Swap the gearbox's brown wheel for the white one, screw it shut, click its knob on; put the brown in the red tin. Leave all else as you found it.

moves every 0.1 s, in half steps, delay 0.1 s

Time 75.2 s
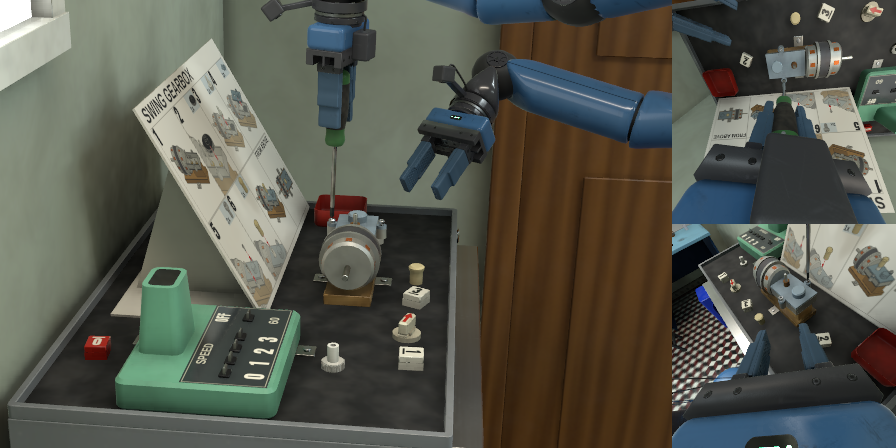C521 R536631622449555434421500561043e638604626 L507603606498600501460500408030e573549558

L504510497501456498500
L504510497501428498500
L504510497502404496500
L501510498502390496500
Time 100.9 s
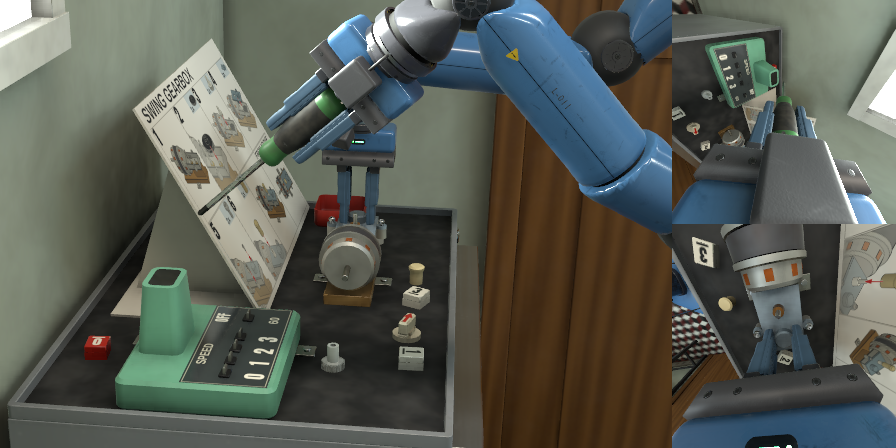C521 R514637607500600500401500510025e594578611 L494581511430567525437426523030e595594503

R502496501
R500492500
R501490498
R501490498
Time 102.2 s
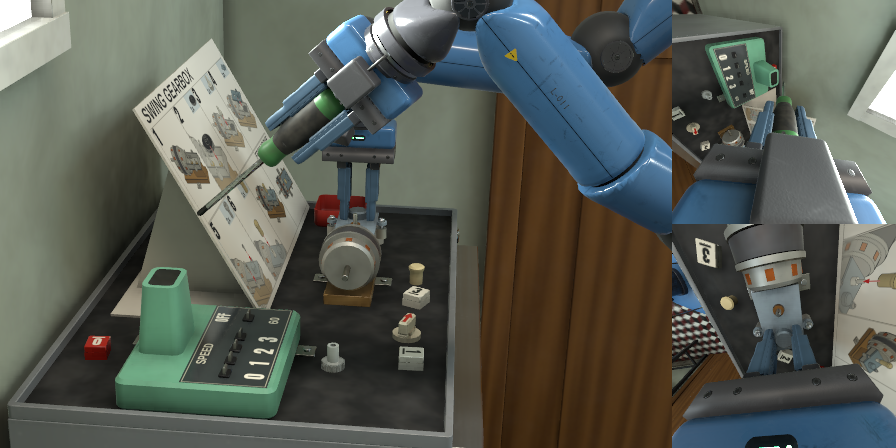C521 R514636607500600500400500510025e594578611 L494581511431567525437426523030e594594503

R500492500
R500488500
R500482500
R503476499
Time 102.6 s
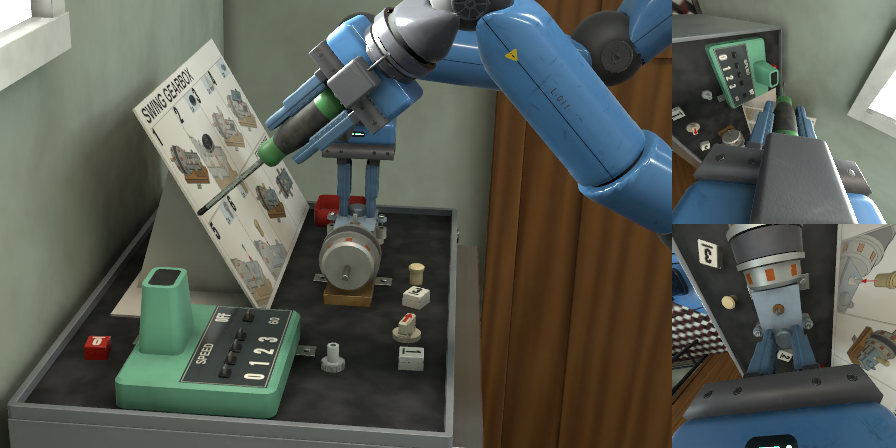C521 R514634607500600500400500510025e594578611 L494581511431567525437426523030e595594503

R504470500
R504466502
R506466505
R512470508
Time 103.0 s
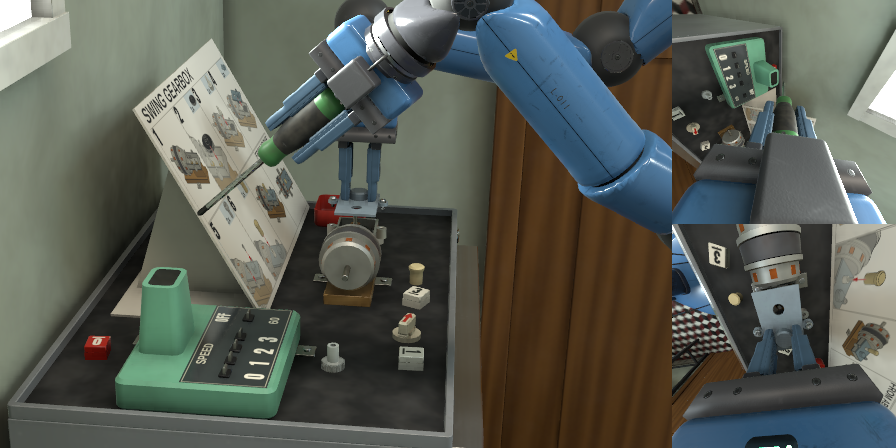C521 R515628608500600500400500510025e594578611 L494581511430567525437426523030e595594503

R519476512
R524482514
R525488517
R527494518
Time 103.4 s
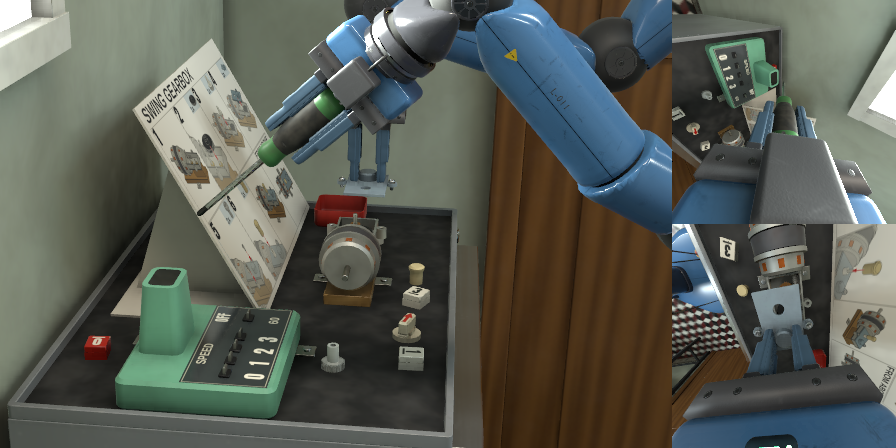C521 R518623610500600500401500510025e597581613 L494581511431567525437426523030e594594503

R531504518
R530512520
R530520520
R530528520
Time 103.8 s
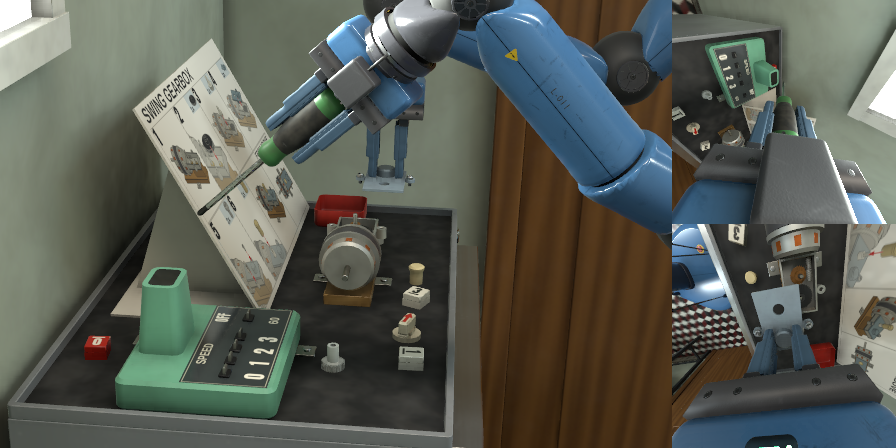C521 R524623614500600500400500510025e602585614 L494581511431567525437426523030e594594503

R528534519
R527536518
R521538515
R517542511
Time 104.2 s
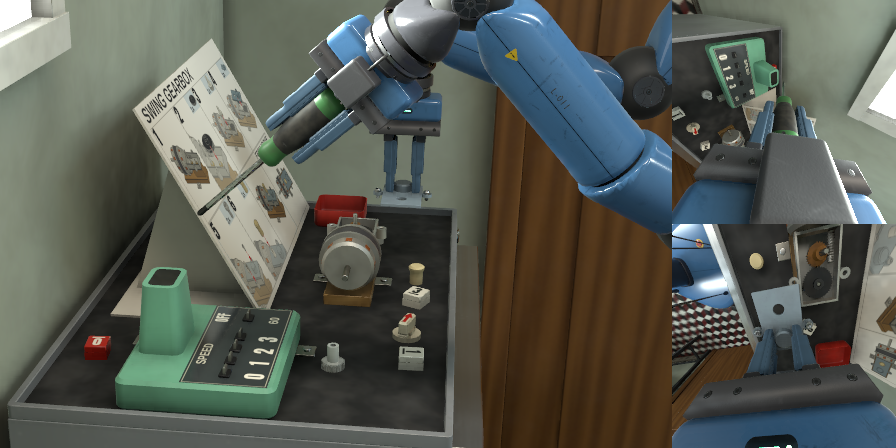C521 R531631618500600500401500510025e609591616 L494581511431567525437426523030e594594503

R512542506
R509544505
R504542502
R502540501
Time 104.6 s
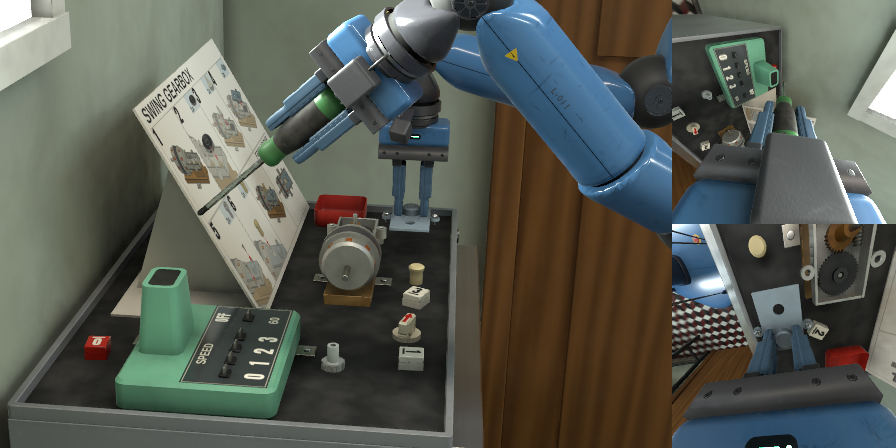C521 R534640620500600500400500510025e613593617 L494581511430567525437426523030e595594503

R502534501
R502530501
R502526501
R502520501
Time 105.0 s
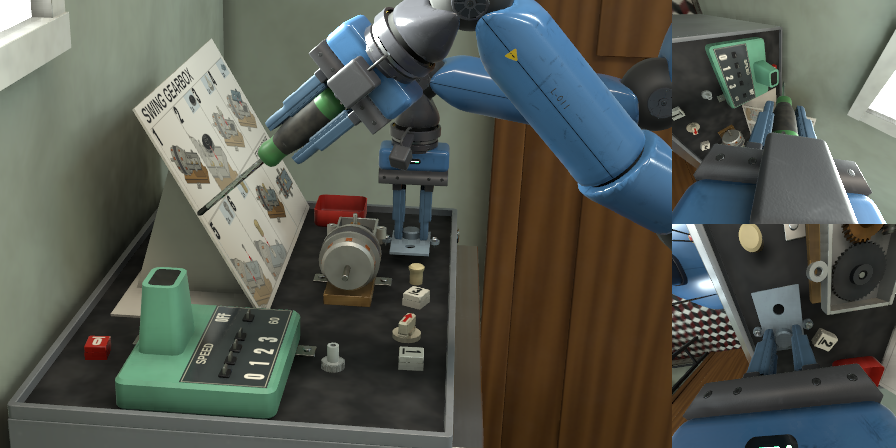C521 R534649620500600500400500510025e614594617 L494581511430567525437426523030e595594503

R500514500
R500508500
hold
R500502500500500500510
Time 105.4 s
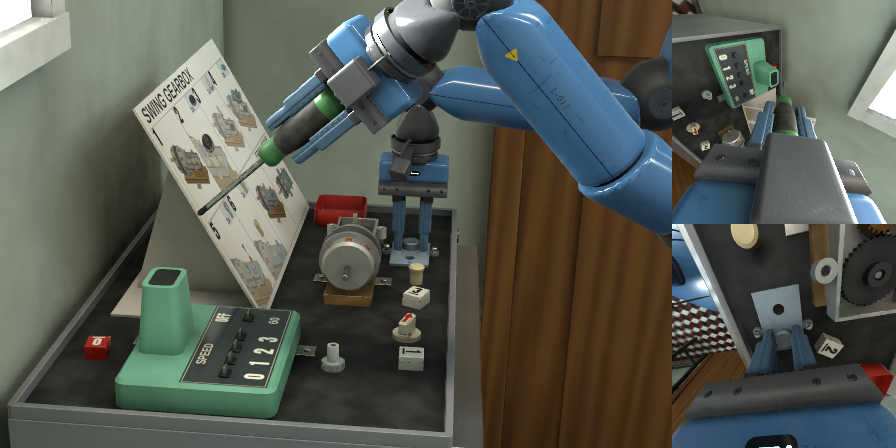C521 R534652621500600500400500510025e614594617 L494581511430567525437426523030e595594503

R500502500500500500507
hold
hold
hold
hold
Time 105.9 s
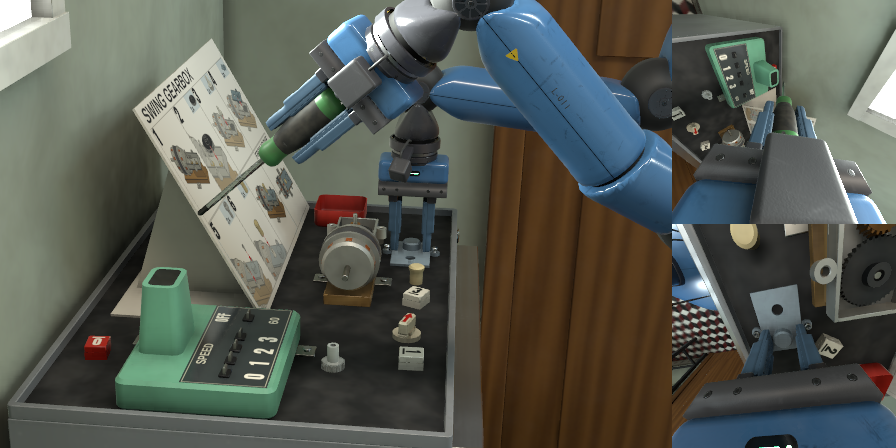C521 R534652621500600500400500510032e614594617 L494581511430567525437426523030e595594503

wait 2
R502498501
R502494501
R500484500
R499476497
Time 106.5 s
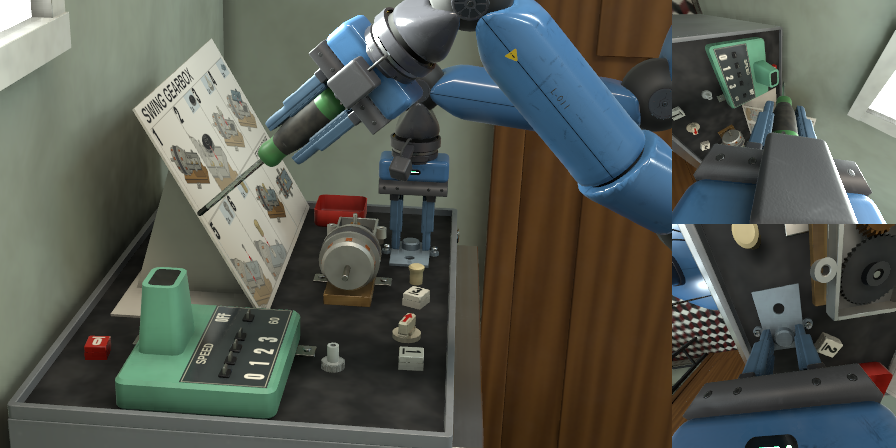C521 R534651621500600500400500510032e614594617 L494581511431567525437426523030e595594503

R496470498495500502500
R493468496490500502500
R485464495481500502500
R475460492472500502500
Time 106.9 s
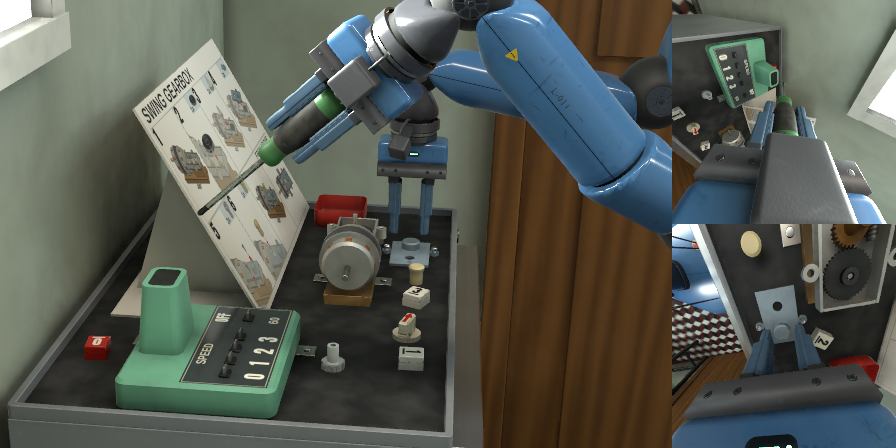C521 R533645620499600494400499510032e613594618 L494581511430567525437426523030e594594503

R468458488462500503500
R463456485455500504500
R460454486453500505500
R458450485450500506500
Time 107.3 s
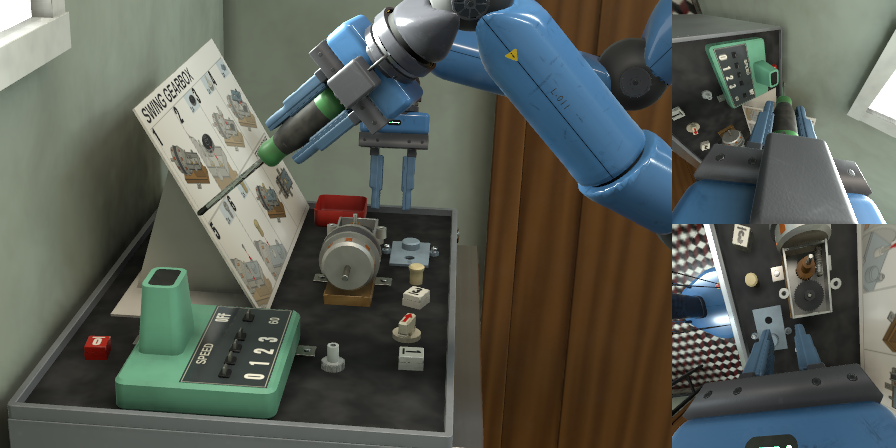C521 R525635617496594465401500510032e607589623 L494581511430567525437426523030e595594503

R462450487453500505500
R465454489458502503500
R475466492469502504500
R485480495480500503500
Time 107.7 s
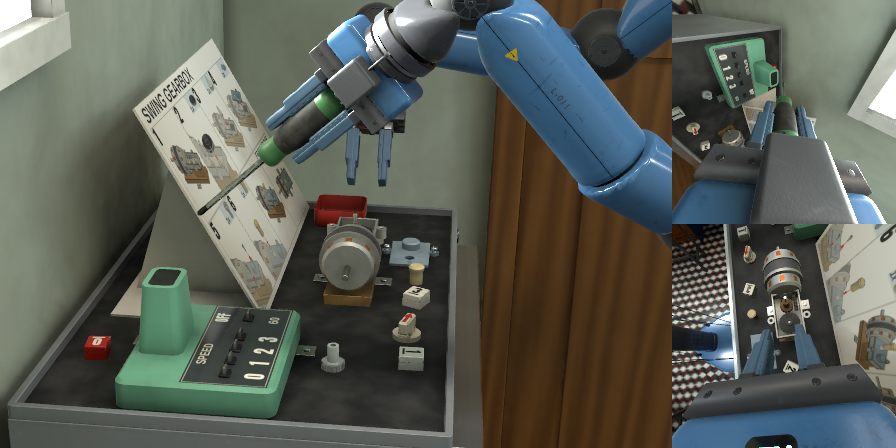C521 R516625614493576436401500511032e599580631 L494581511430567525437426523030e595594503

R495490497
hold
hold
hold
R500500500
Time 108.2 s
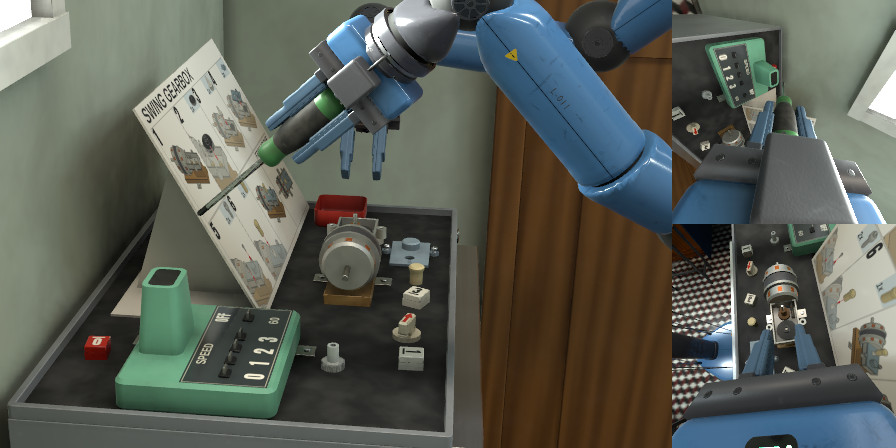C521 R515623614493573432401500510032e597578633 L494581511430567525437426523030e595594503

hold
R501500498
R501502494
R500508487
R497516474
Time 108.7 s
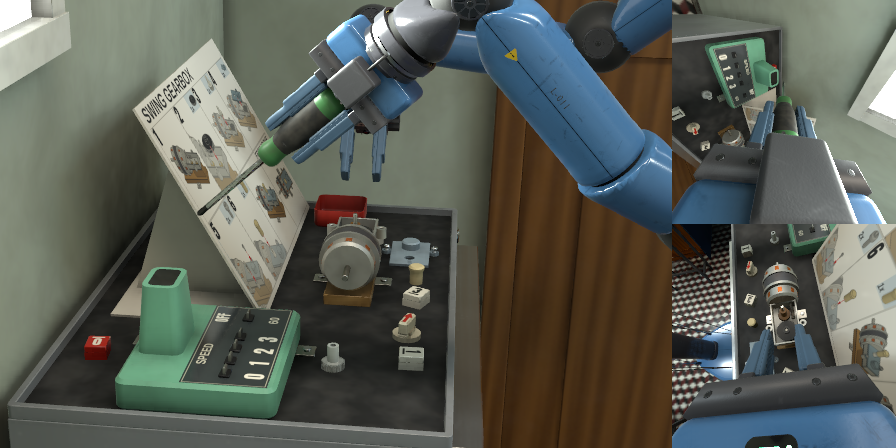C521 R515624613493573432401500511032e597578632 L494581511431567525437426523030e595594503

R497522462
R497526453
R495530453
R497528458
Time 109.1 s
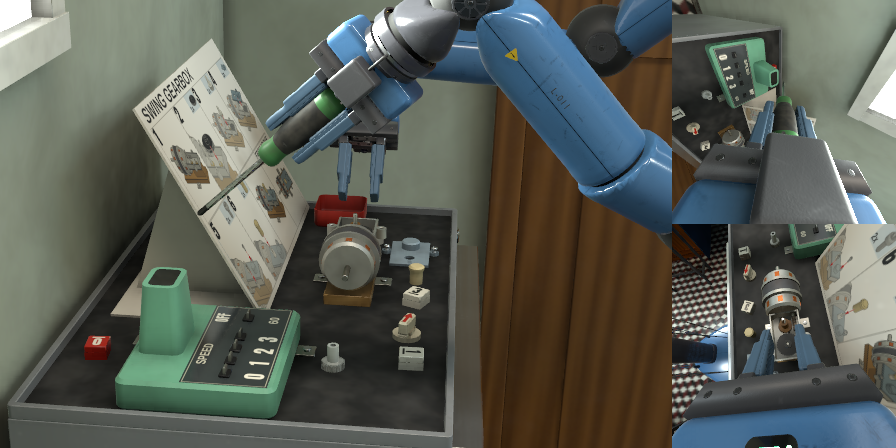C521 R514629604493573432401500510032e597579629 L494581511430567525437426523030e595594503

R498524465
R499520475498500499500
R499516484
R499512488
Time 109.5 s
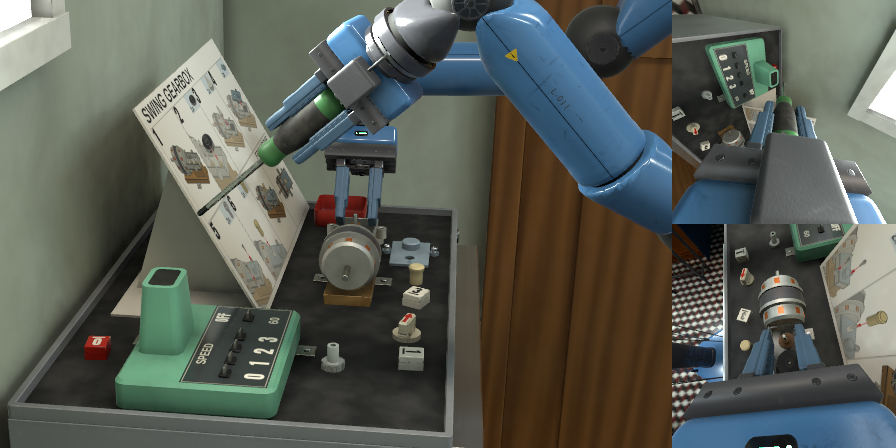C521 R514635597493572431401500510032e596578625 L494581511430567525437426523030e595594503

R499506493
hold
hold
R500498500502500501468
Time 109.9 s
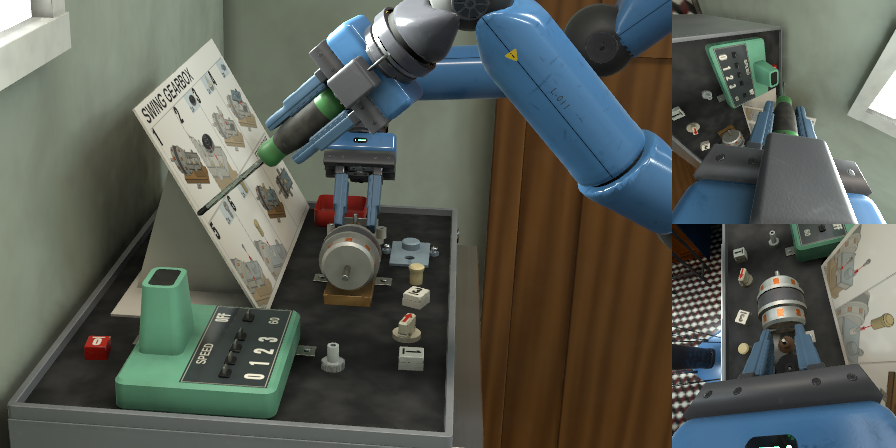C521 R513636596493572431401500510032e595578625 L494581511430567525437426523030e595594503

hold
hold
hold
hold
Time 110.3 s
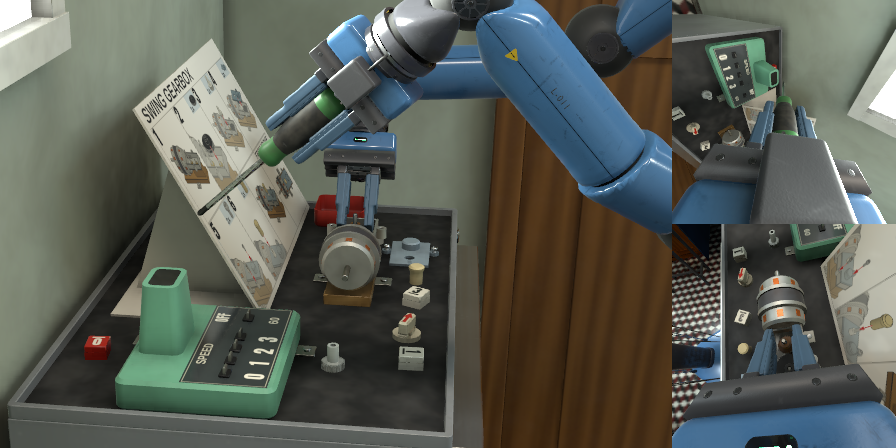C521 R513636596493573432401500510018e595578624 L494581511430567525437426523030e595594503

hold
hold
hold
R503494499
R503486499
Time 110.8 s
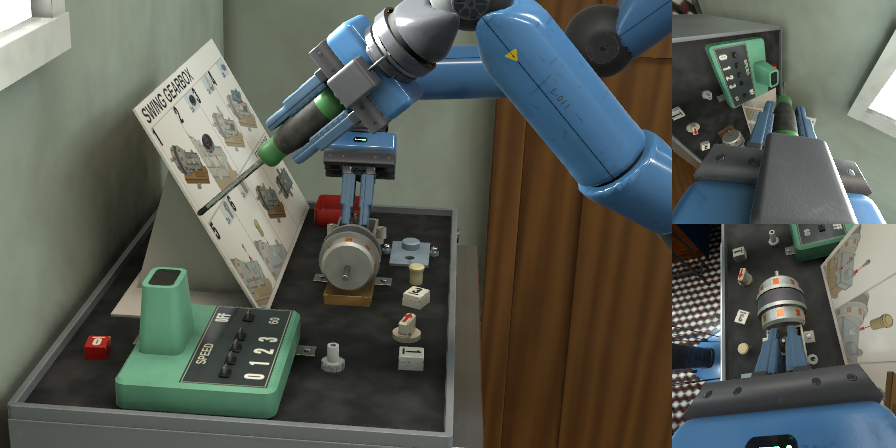C521 R513636596493573432401500510012e595578624 L494581511430567525437426523030e595594503

R501476498
R500466500
R502458501
R501456503500502500500
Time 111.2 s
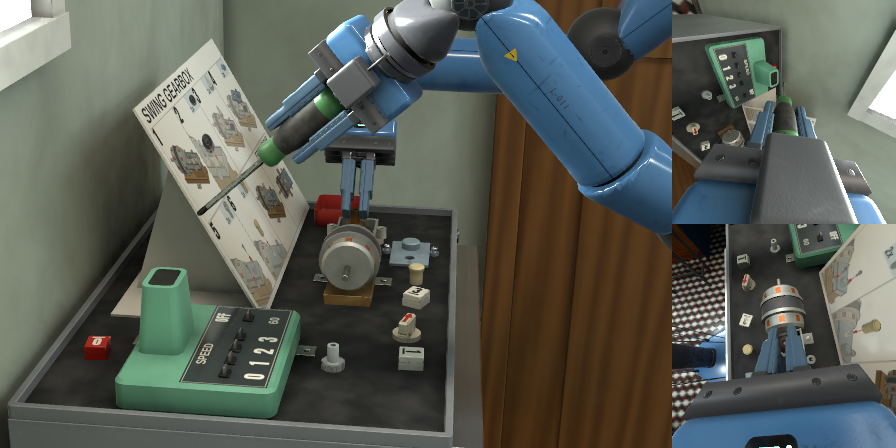C521 R513630596493573432401500510012e596579624 L494581511431567525437426523030e594594503

R497466510500508500500
R493478519500514500500
R490490529501518498500
R486502536503524499500
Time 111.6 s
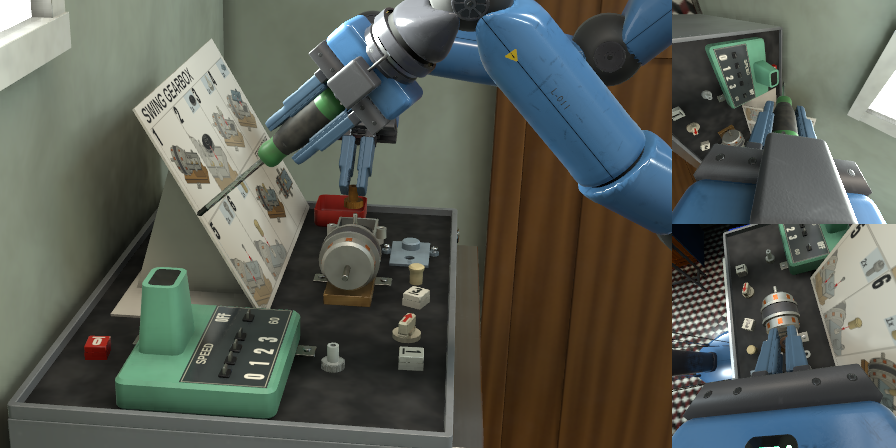C521 R512623599488573433402500518012e598581625 L494581511430567525437426523030e595594503

R484514541503528499500
R483522543502530501500
R482528545502532501500
R484534546500532500500
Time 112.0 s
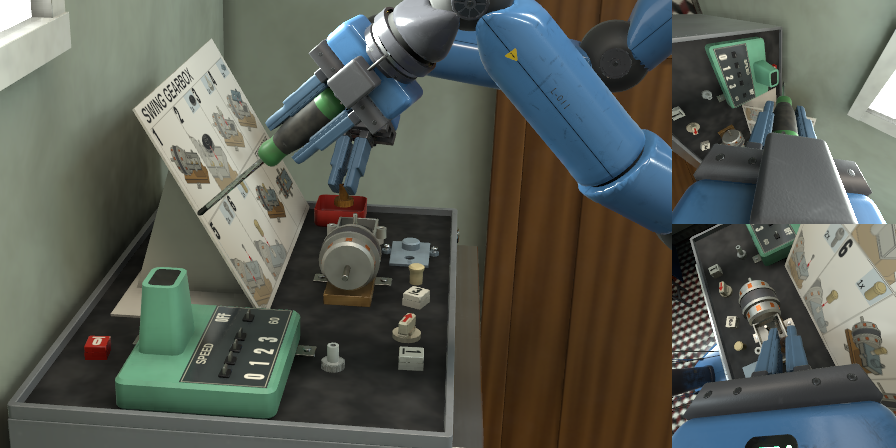C521 R508627608474574438408500539012e601584627 L494581511431567525437426523030e595594503

R484540546499532502500
R485546544499532502500
R485548542499528502500
R486550536499524502500
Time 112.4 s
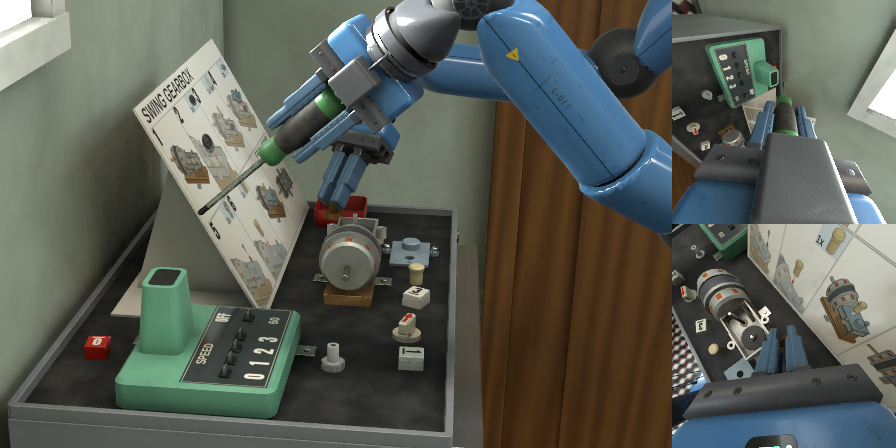C521 R505636618460573445420500560012e605586629 L494581511430567525437426523030e595594503

R489540526499518502500
R495534515500512500500
R498526508502506501500
R501520503
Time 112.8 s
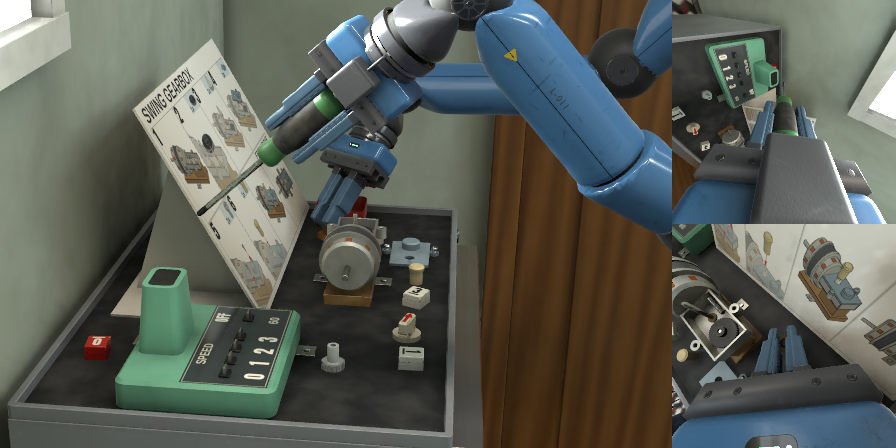C521 R502645623453573450428500569012e606587631 L494581511431567525437426523030e595594503

R501514498
R501508498
hold
R500502500498500499518
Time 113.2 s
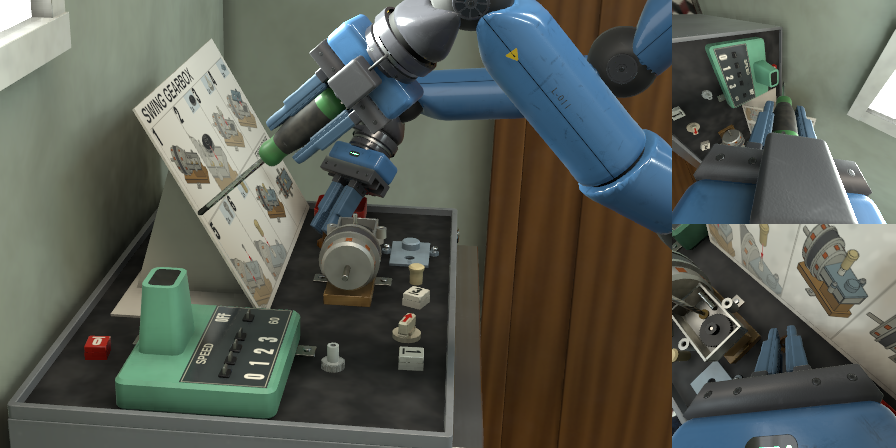C521 R502648623452573451428499569012e605586631 L494581511430567525437426523030e595594503

hold
R500504500500500500500
hold
hold
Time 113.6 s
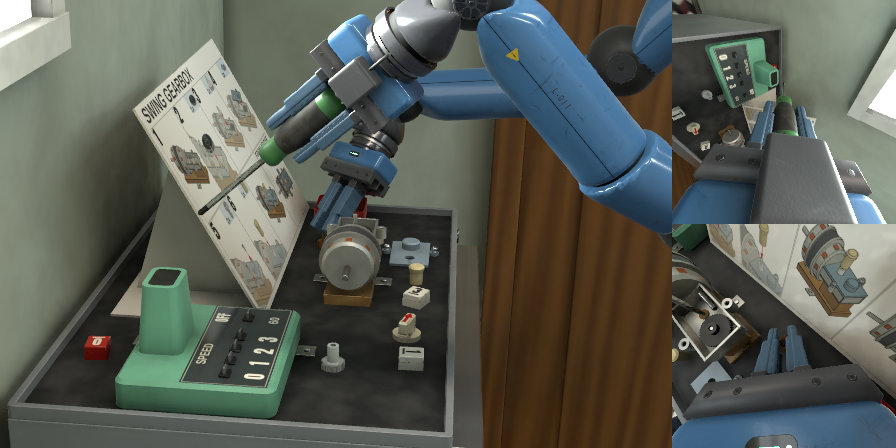C521 R502648623452573450428500569013e605586631 L494581511430567525437426523030e595594503

R500498500
hold
hold
hold
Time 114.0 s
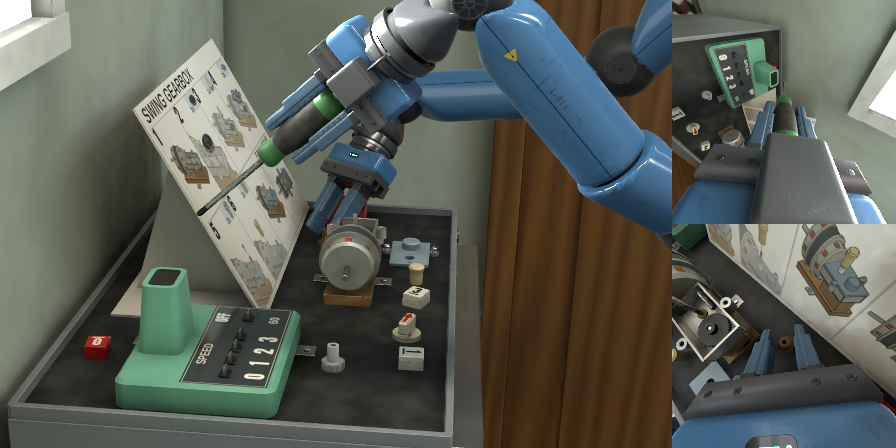C521 R502648623452573450428500569030e605586631 L494581511431567525437426523030e594594503

hold
R503496504
R506492505
R511484510
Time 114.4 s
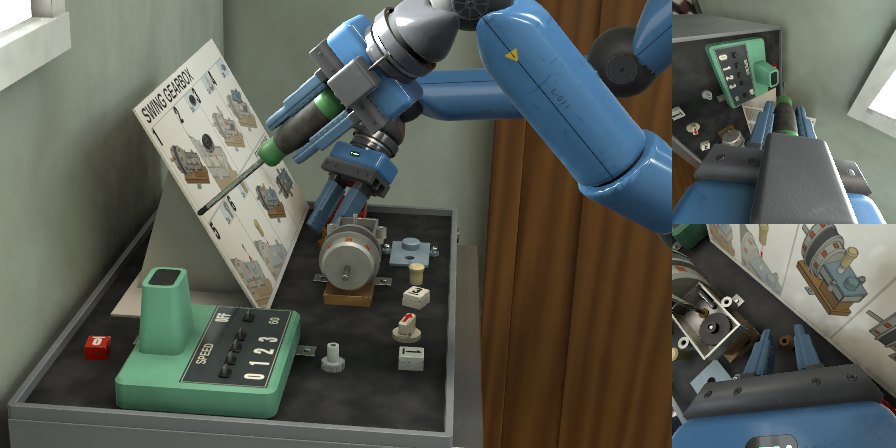C521 R503648624452573450428500569030e605586631 L494581511430567525437426523030e595594503

R514476512
R518470509
R518466500
R514462485
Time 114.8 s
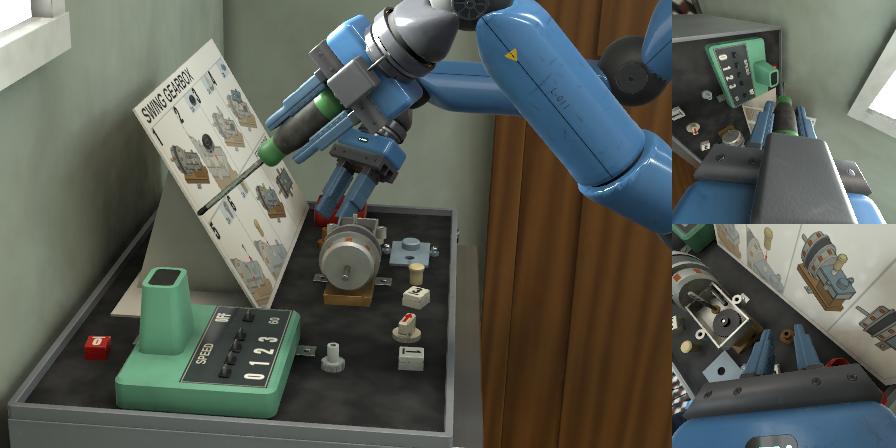C521 R506642626452573450428500569030e609589631 L494581511431567525437426523030e594594503

R512458468
R510456449
R510458436497498501500
R509460429
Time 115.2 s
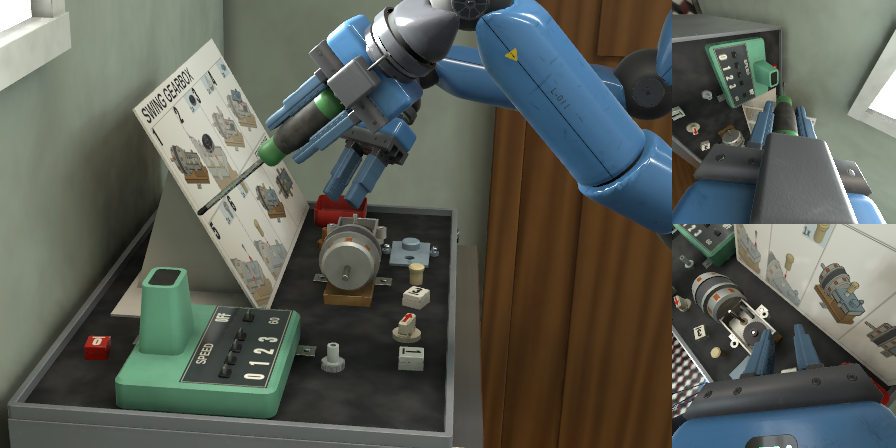C521 R509633617452573450428500569030e614593627 L494581511430567525437426523030e595594503

R509466424
R510472418499498502500
R510478413
R510484409497500501500
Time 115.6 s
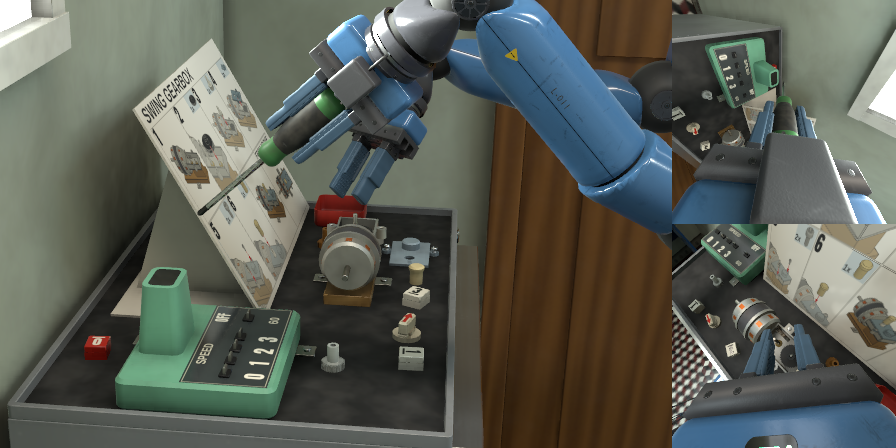C521 R511626599452572449427500568030e617596621 L494581511430567525437426523030e594594503

R512490405496500503500
R513494403
R513498403499498502500
R513506408499498502500
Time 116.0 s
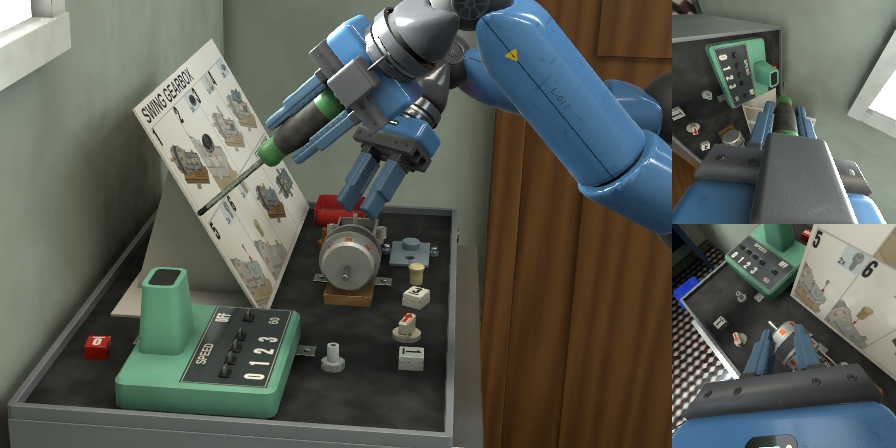C521 R513624578451570448427500568030e620598613 L494581511430567525437426523030e594594503

R511512412
R510522415497498501500
R510528418
R509532424
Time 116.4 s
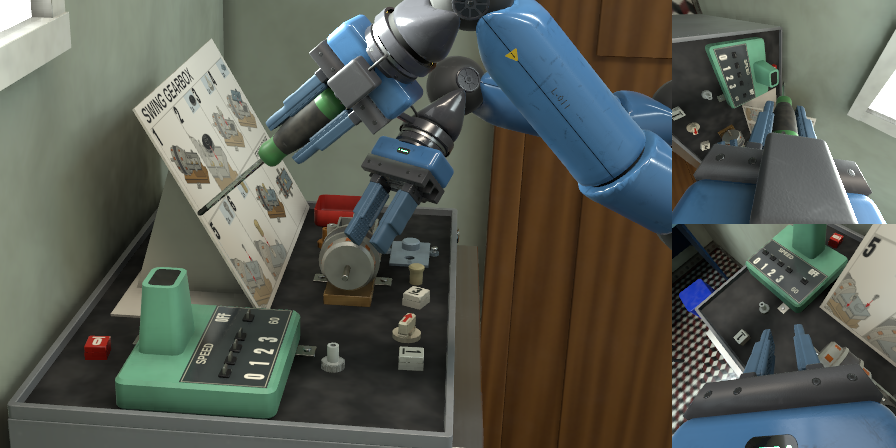C521 R515627561452570447426500567030e621598607 L494581511430567525437426523030e595594503

R509534433499500502500
R508526453
R506516471
R502506487
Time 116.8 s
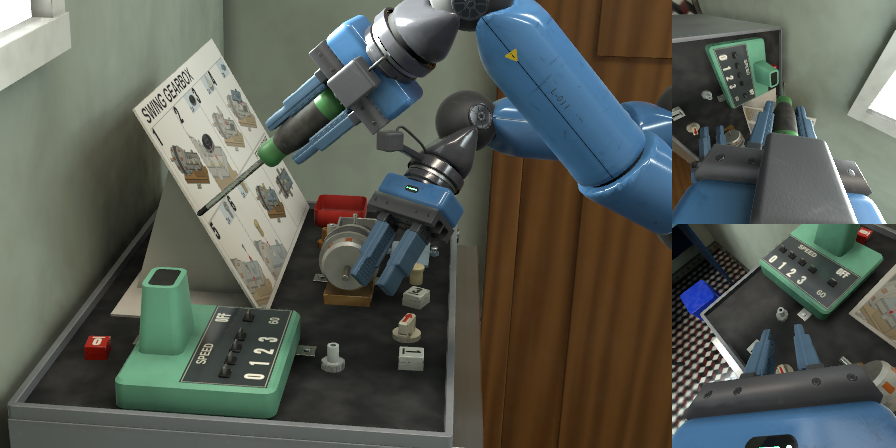C521 R517635545451569447426500567030e622598602 L494581511430567525437426523030e594594503

R502500496
R502500501
hold
hold
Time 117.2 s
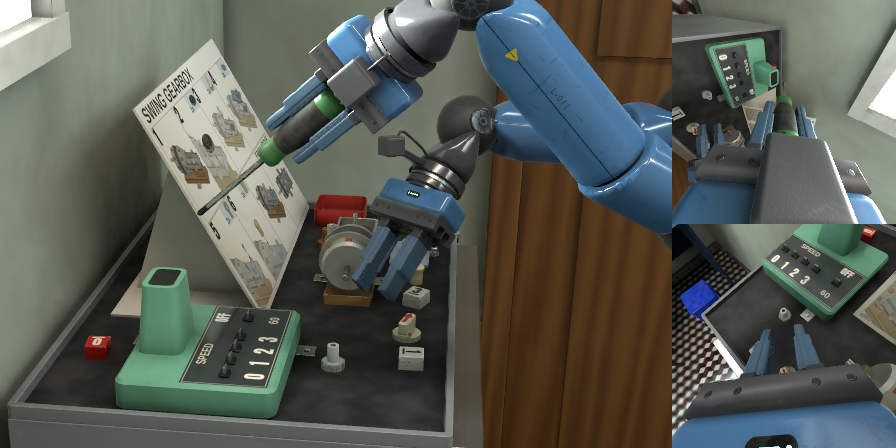C521 R517635544451569447426500567030e622597601 L494581511430567525437426523030e595594503

hold
R496502495
R491508491
R482514482499500502500
R475522474
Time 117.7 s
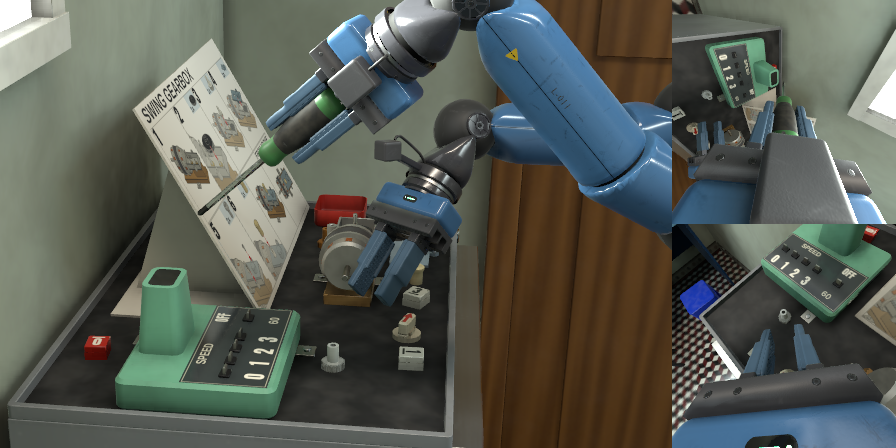C521 R516637543451569446426500567030e621597601 L494581511430567525437426523030e595594503

R472528468
R469528464
R473526469
R479522476
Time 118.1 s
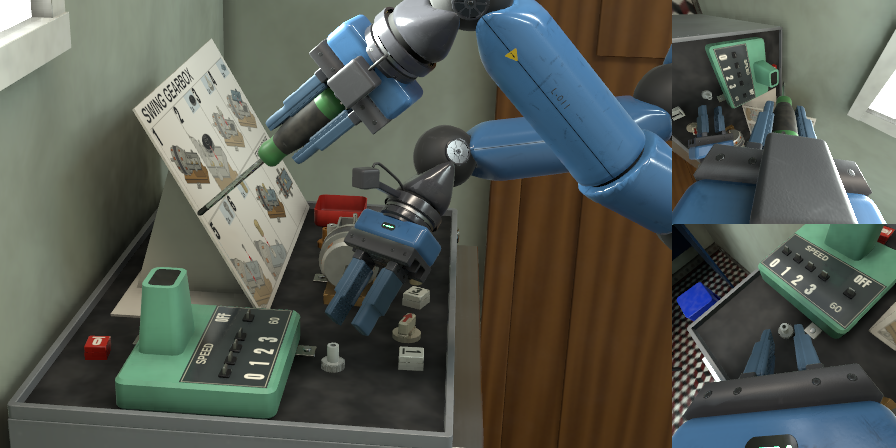C521 R509643535451568446426500567030e613591596 L494581511430567525437426523030e595594503

R483518480
R488514485
R493510492
R497506496
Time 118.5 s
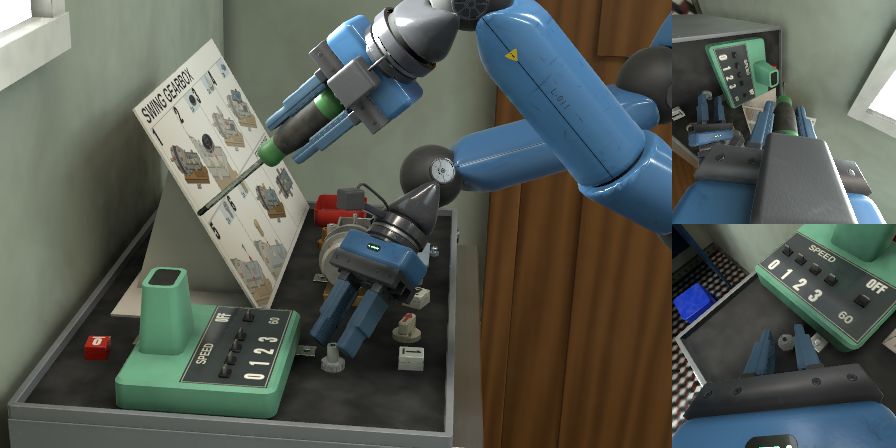C521 R505647531451568446426500567030e606585592 L494581511430567525437426523030e595594503

hold
hold
R500498500500500500470
hold
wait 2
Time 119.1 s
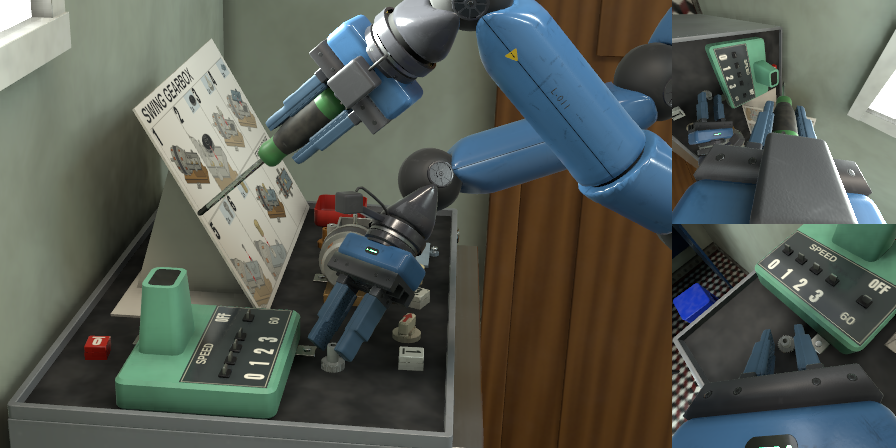C521 R505648531451568446426500567030e605584591 L494581511430567525437426523030e595594503

hold
hold
hold
hold
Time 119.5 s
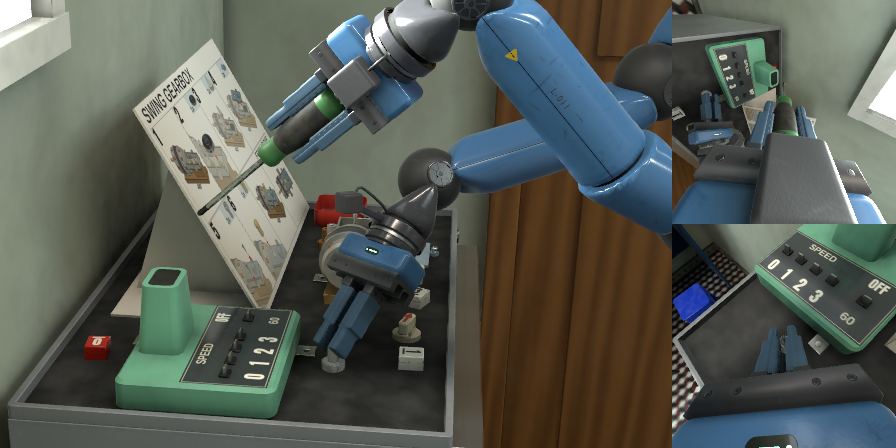C521 R505648531451568446426500567012e605584591 L494581511430567525437426523030e595594503

R500496500
R500492500
R500484500
R501478503500498500500
R504470513500496500500
